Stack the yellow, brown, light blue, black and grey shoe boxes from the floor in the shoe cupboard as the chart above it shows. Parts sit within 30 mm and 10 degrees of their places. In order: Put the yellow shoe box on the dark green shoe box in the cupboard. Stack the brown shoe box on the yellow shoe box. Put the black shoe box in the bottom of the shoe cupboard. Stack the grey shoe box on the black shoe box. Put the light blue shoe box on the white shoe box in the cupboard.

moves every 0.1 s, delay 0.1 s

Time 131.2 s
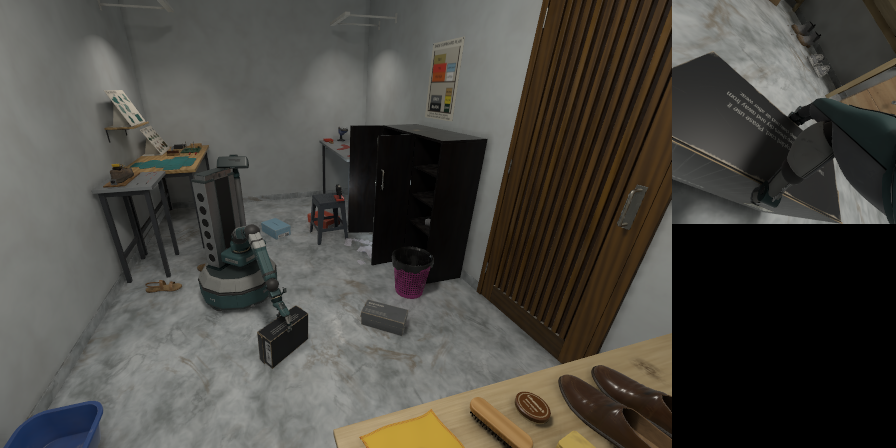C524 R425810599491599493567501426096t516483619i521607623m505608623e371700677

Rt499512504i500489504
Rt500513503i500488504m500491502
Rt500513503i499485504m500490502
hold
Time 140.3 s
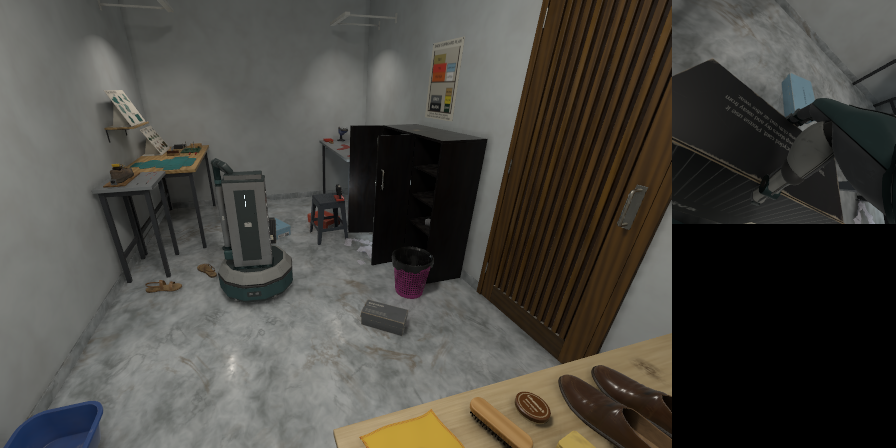C524 R324767883502599483487517598096t515484621i521609623m504608625e340655795

R500500500 B505501531
B504501526
B502501520
R500499500 B502501516
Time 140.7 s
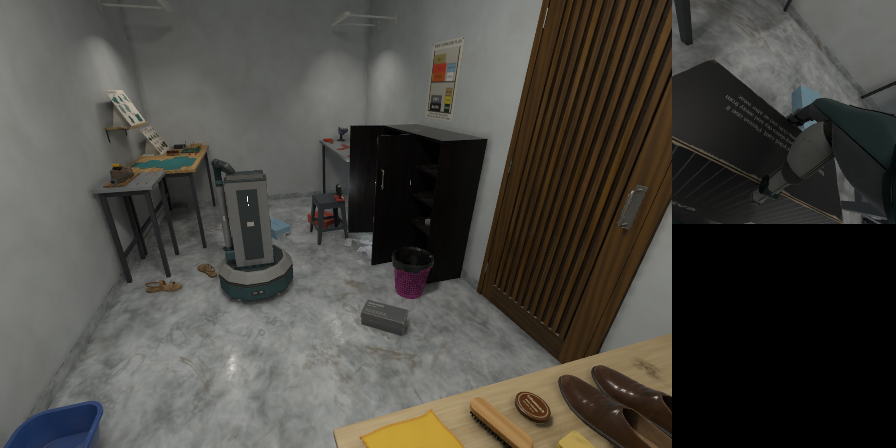C524 R313767882504599484478517596096t515484621i521609623m504608625e337655797

R501499500t497530503i499468506m501477501 B501501512
B501501506
hold
R500500500499500500500
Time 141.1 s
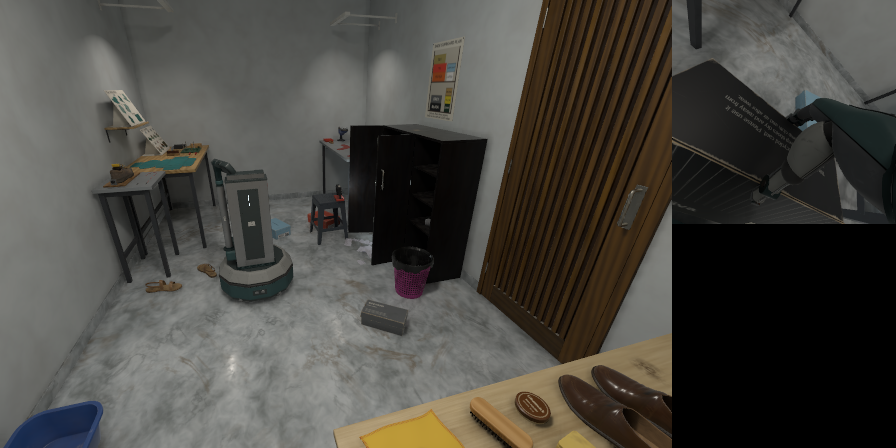C524 R309767882504599484475517595096t515484621i521609623m504608626e336655797

R500499500
hold
hold
hold
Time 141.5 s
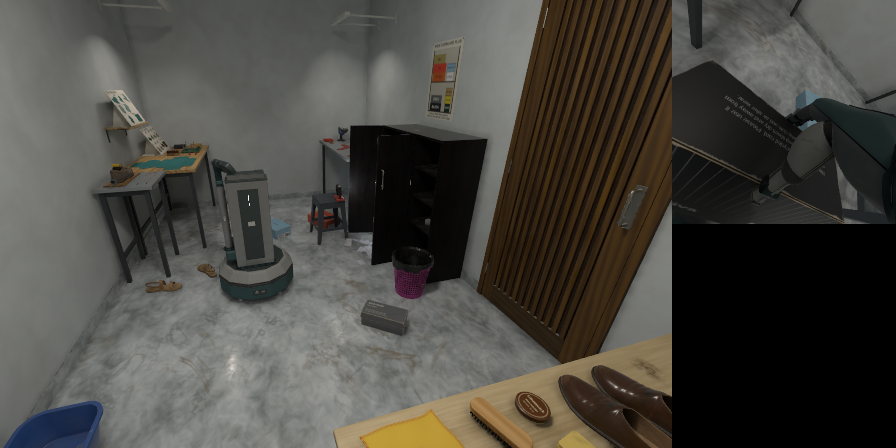C524 R309767882505598483475518595096t515484621i521609623m504608626e336655797

B500500499
B502500494
B505500487
B508500479
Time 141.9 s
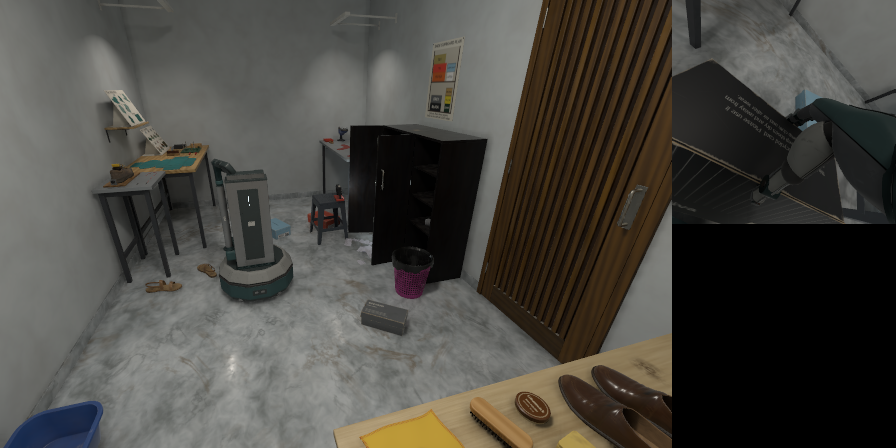C524 R310767882504598483475517595096t515484621i521609623m504608626e336655798

B510500470
B512500463
R501500500t497529503 B515499456
B517499450
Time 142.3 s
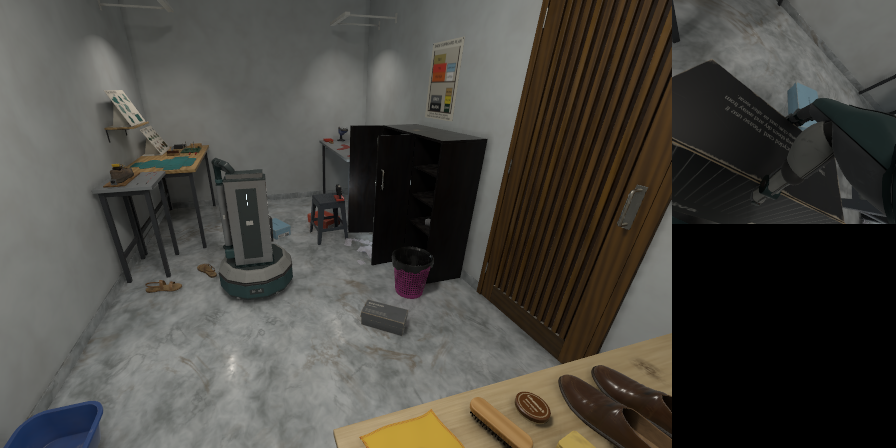C524 R318767889503598483484517597096t515484621i521609623m504608626e336655802

B520499443
B522499438
B524498431
R501499500 B525498425
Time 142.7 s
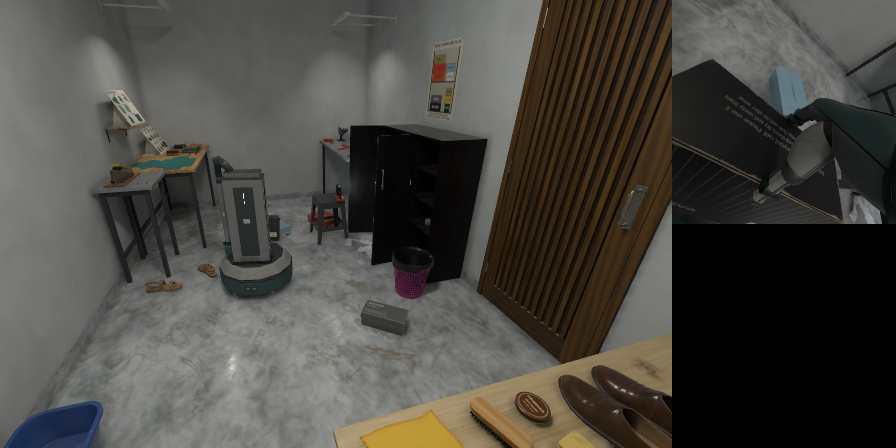C524 R335767900500598483499517598096t515484621i521609623m504608626e339655811

B526497422
B528497419
B529497417
B530497415
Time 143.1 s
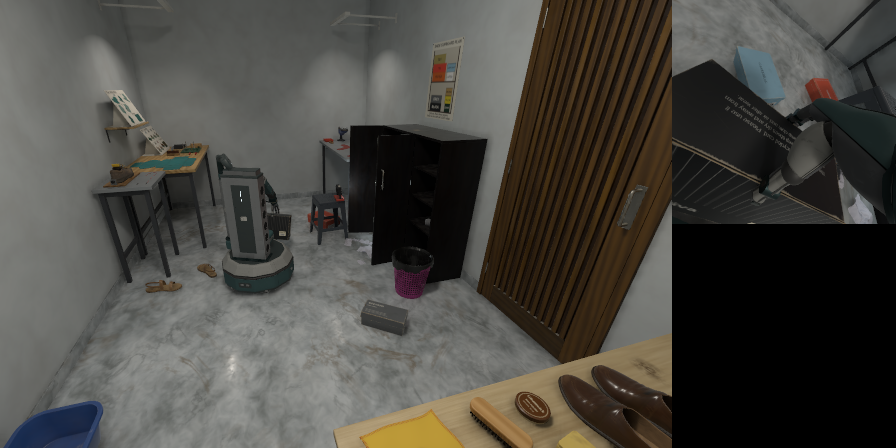C524 R362767910496598483521517596096t515484621i521609623m504608626e345655821

B531497413
B532496413
B532496412
B531496415
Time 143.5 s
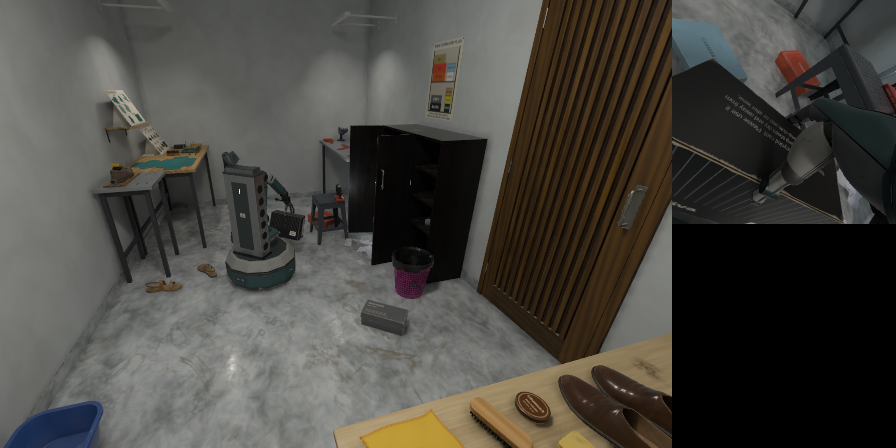C524 R394767913492598484545518587096t515484621i521609623m504608626e355655832

R501499500500500500500t497528503i498468506m501476501 B531496417
B530496419
B530497421
B529497425
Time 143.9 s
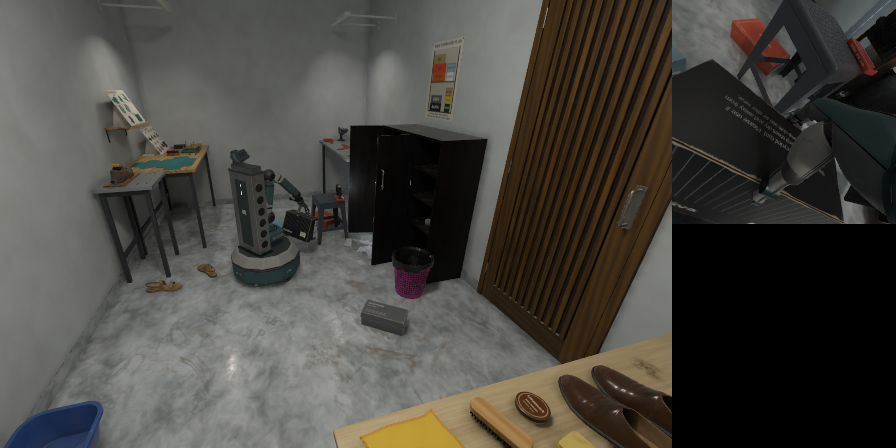C524 R427767909488598487566517573096t515484621i521609623m504607626e368655840

R500500500 B527497427
B526497430
B525497435
B523497440
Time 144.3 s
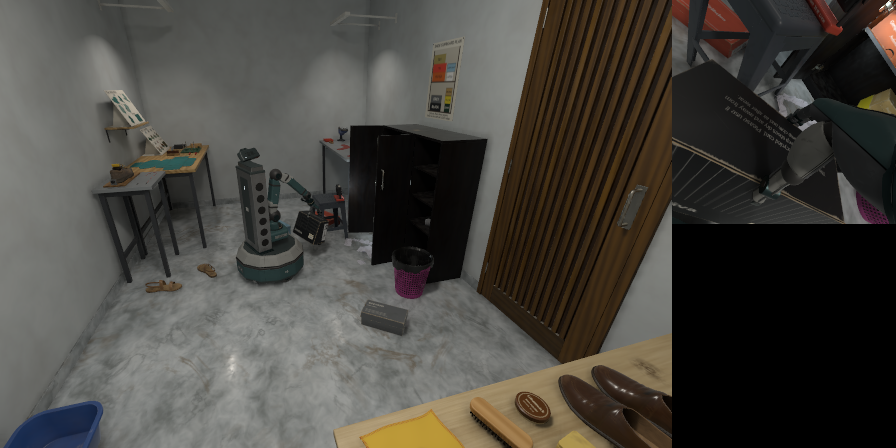C524 R455767897486598490582517554096t515484621i521609623m504607626e384655845

B521498445
R499499500 B518498451
B516498455
R500499500 B514498460
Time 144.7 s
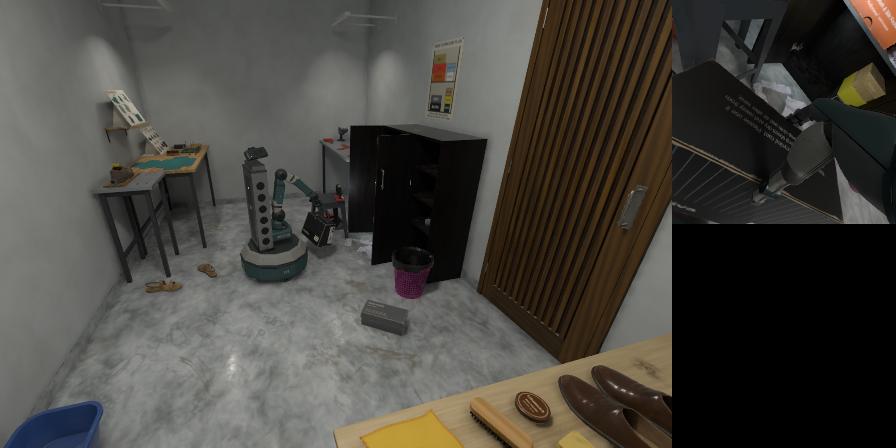C524 R470767887484598492589517542096t515484621i521609623m504607626e391655846

B512498467
B509498474
B507498480
B505498487
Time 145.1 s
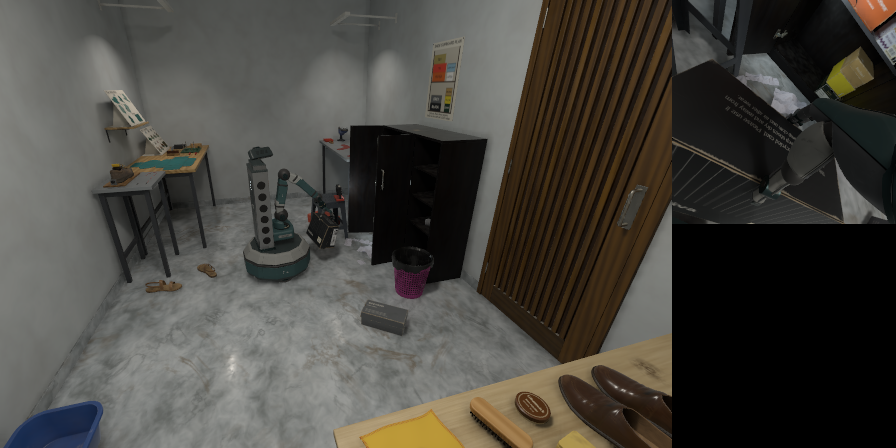C524 R479767880484598494592517534096t515484621i521609623m504607626e397655846

R500500501
hold
hold
R500499500
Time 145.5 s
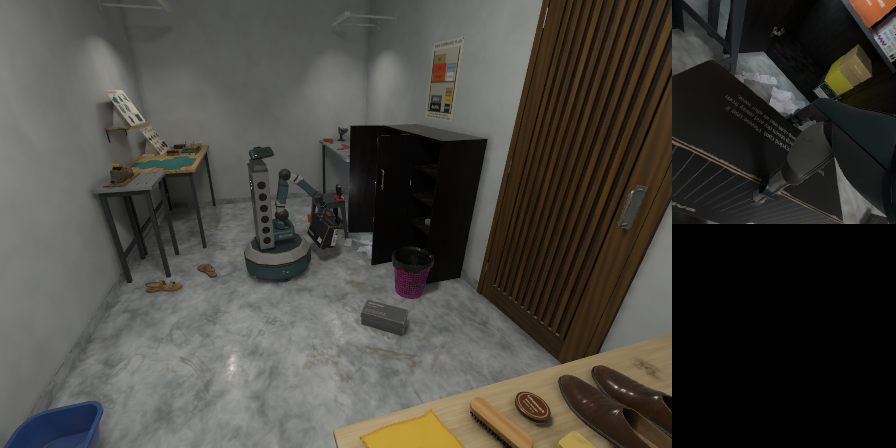C524 R480767879484598494593517533096t515484621i521609623m504607626e399655846

hold
hold
hold
hold
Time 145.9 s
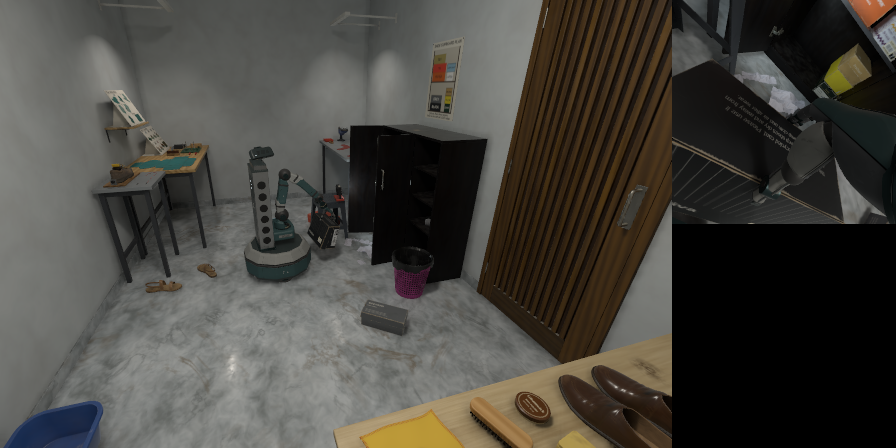C524 R481767879484598494593517533096t515484621i521609623m504607626e399655846

B501500500
B507500500
B518500501
B533500504
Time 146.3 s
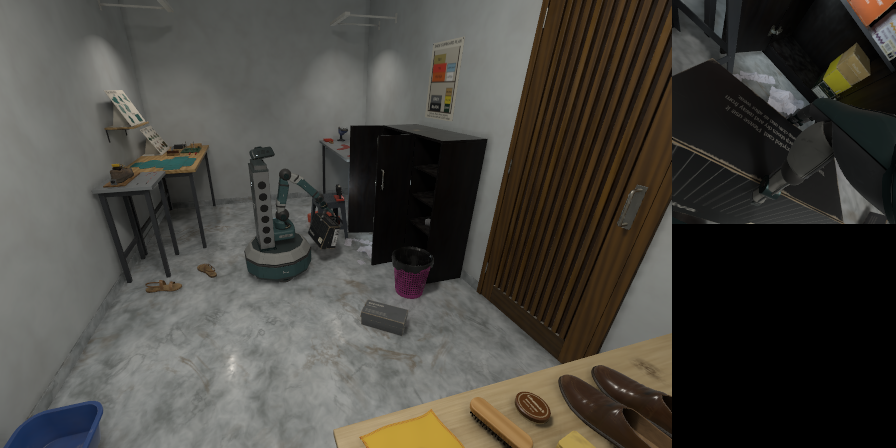C524 R483767878484599494593517532096t515484621i521609623m504607626e400655846

B545501510
B554501510
B559502508
B560502507
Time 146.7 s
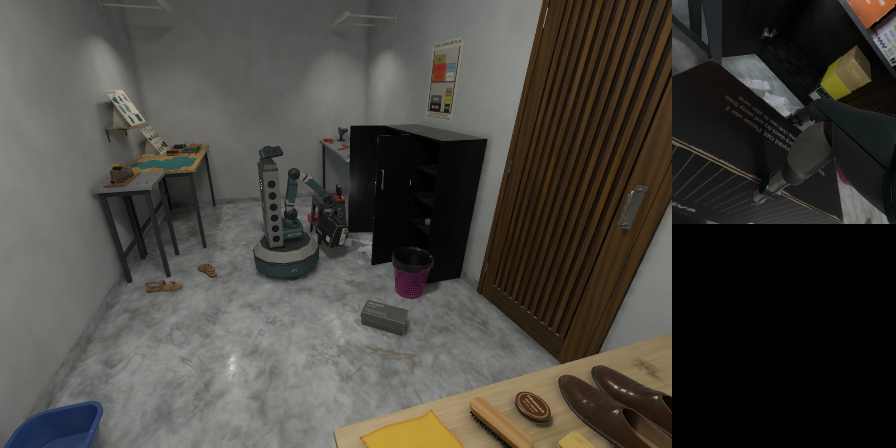C524 R502767886484598494593517532096t515484621i521609623m504607626e416655852

B557502505
B550502503
Ri498467506 B541502502
B528502500
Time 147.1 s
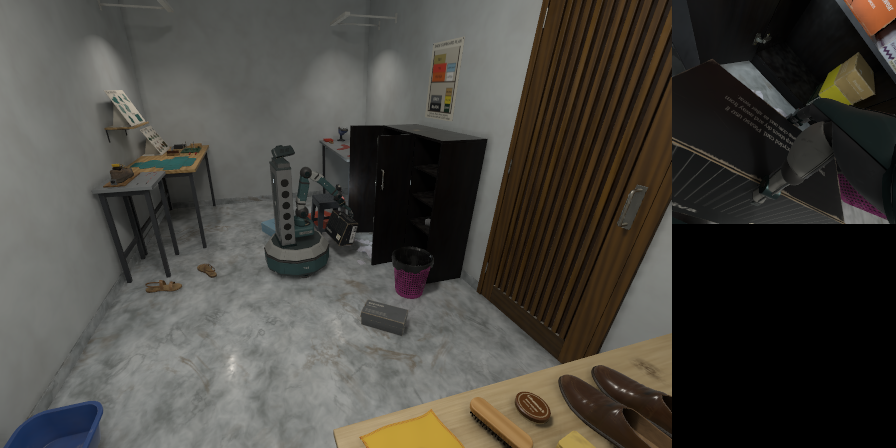C524 R523767896484598494593517533096t515484621i521609623m504607626e439655862

B513502499
hold
hold
hold
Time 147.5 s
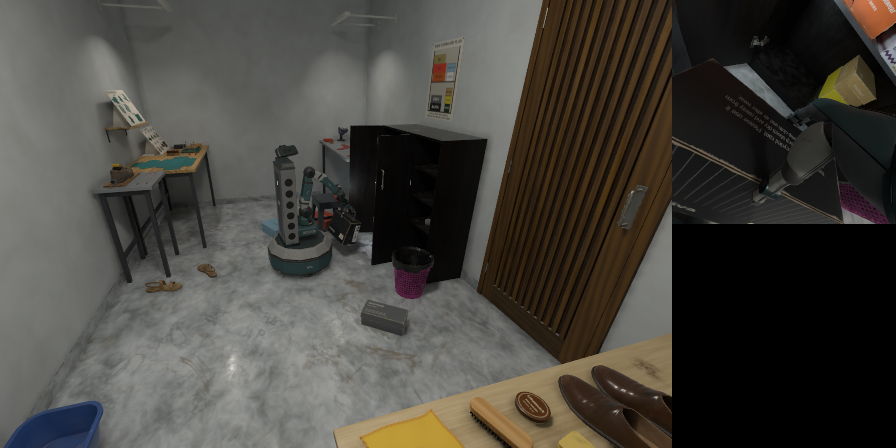C524 R528767898484598494593517533096t515484621i521609623m504607626e446655865

hold
hold
hold
R505500485500505500500 B500500500
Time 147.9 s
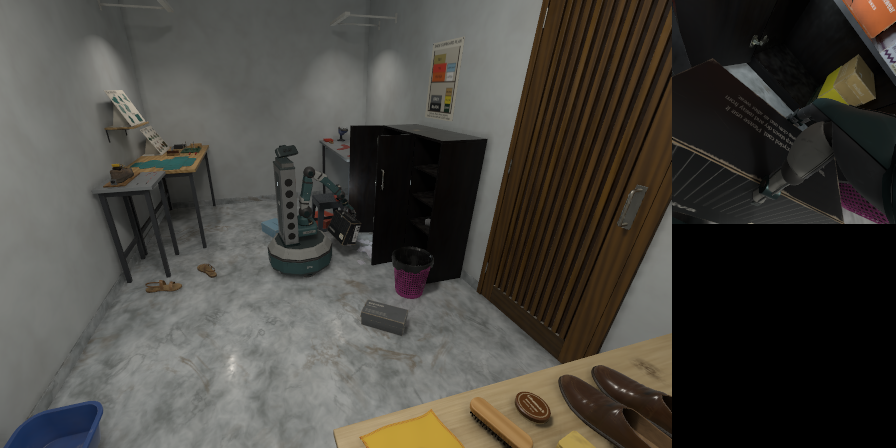C524 R528767897484598494593517533096t515484621i521609623m504607626e446655864

R510500471500509500500
R510499468500509500500
R508499472500508500500
R506500479500505500500
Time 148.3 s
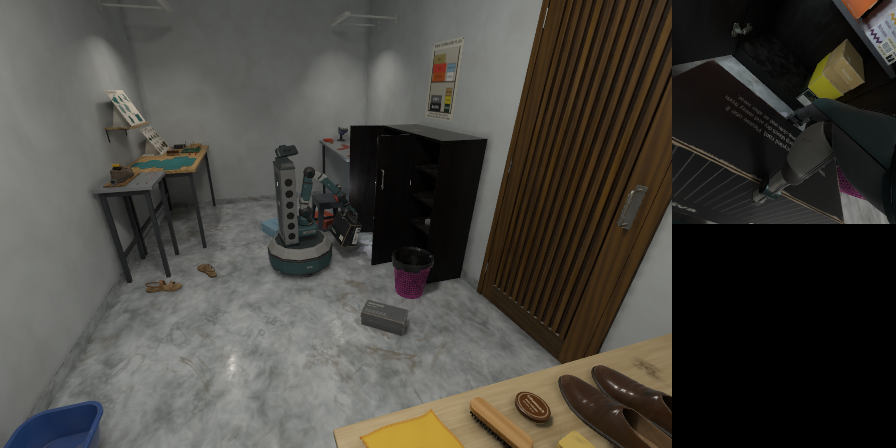C524 R531767887483599496596517522096t515484621i521609623m504607626e446655863

R504500486499503500500
R502499491
R501499495500501500500
hold
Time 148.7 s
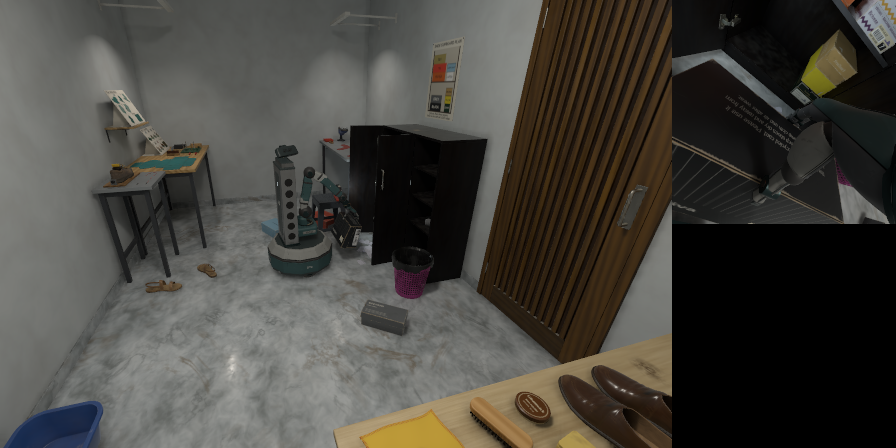C524 R532767882483599497597517518096t515484621i521609623m504607626e446655863

hold
hold
R503500506497493500500
R505501512494485499500
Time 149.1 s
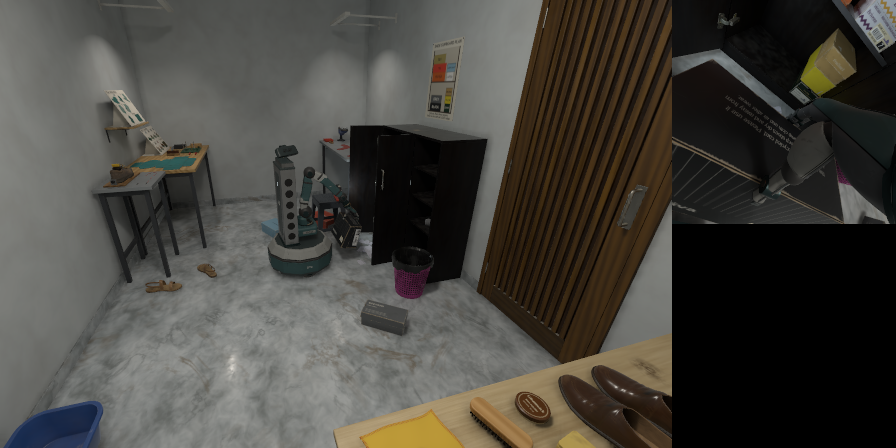C524 R533767883484598495596517521096t515484621i521609623m504607626e447655863

R506501516493482498500
R506500516494482498500
R505501517494482498500
R505501517494482497500
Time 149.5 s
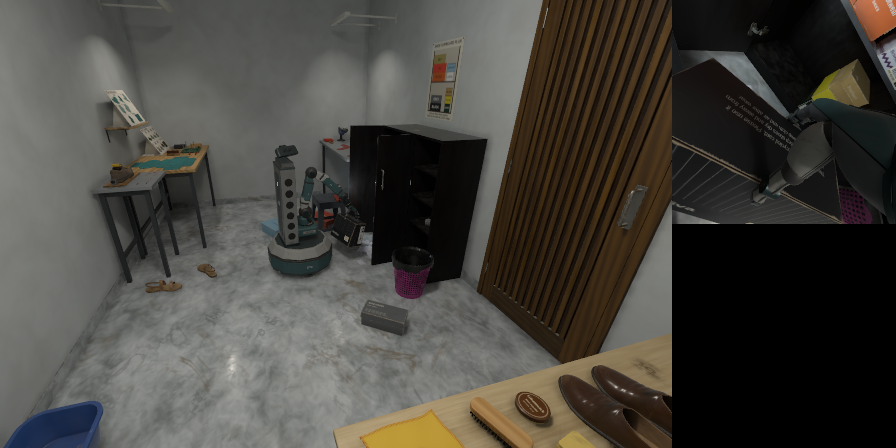C524 R536767888489598483589518542096t515484621i521609623m504607626e450655864

R504501517494482497500
R504501517494483497500
R504501518494483497500
R503501517494482497500
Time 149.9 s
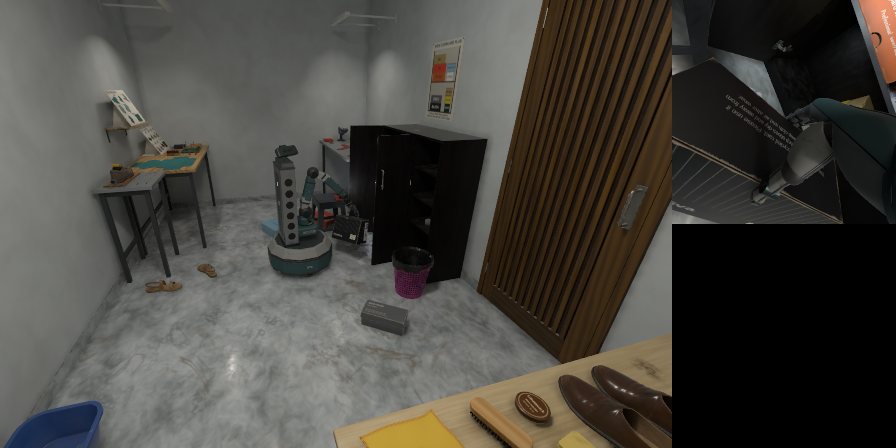C524 R538768895499596472576519562096t515484621i521609623m504607626e453656866

R503501517493482497500
R503501517494483497500
R502501517494483497500
R502501517494482497500
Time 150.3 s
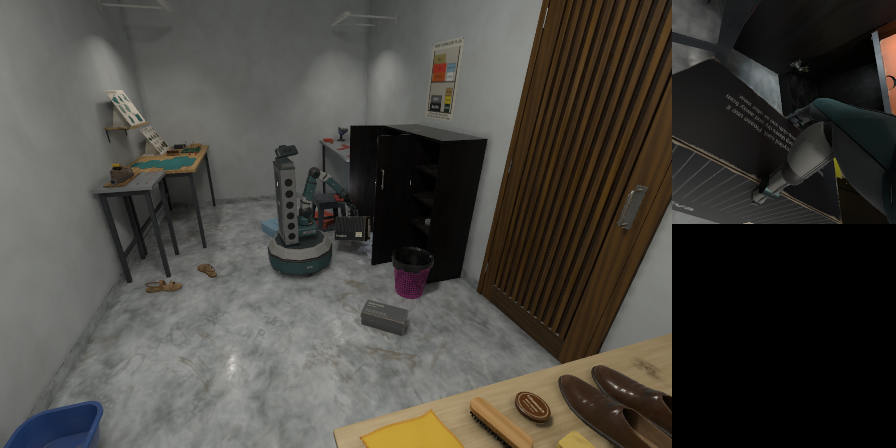C524 R540768901512593464558522578096t515484621i520609623m504607626e456657869

R502502516494482496500
R502503514494483496500
R501503513494483496500i499466506
R501503512494483495500
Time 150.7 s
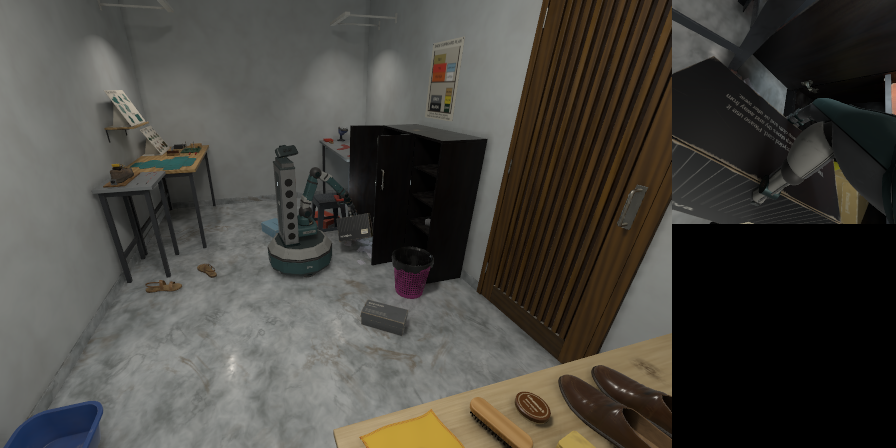C524 R541769908527588461537528588096t515484621i520609623m504607626e458658872

R501504510493483495500
R501505509493483495500
R502505507493483494500
R501506506493483494500
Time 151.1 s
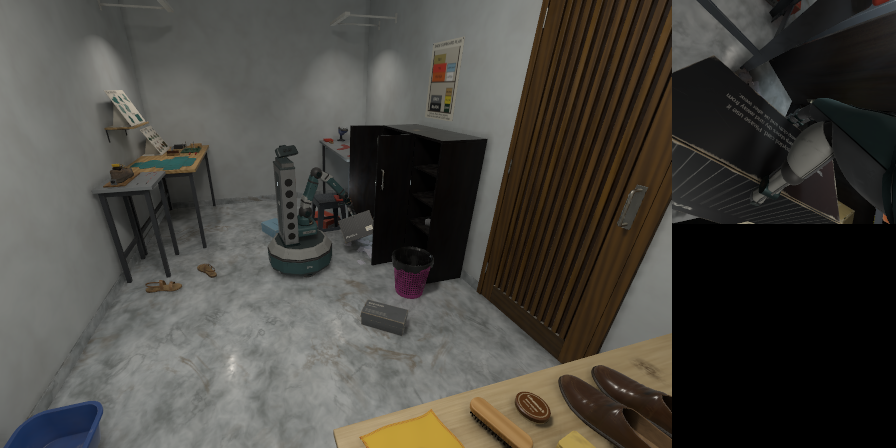C524 R542771913544581461516535592096t516484621i521609623m505607626e459659874

R501507505493484493500
R501508503493484493500
R501508501493484493500
R501508500492484493500
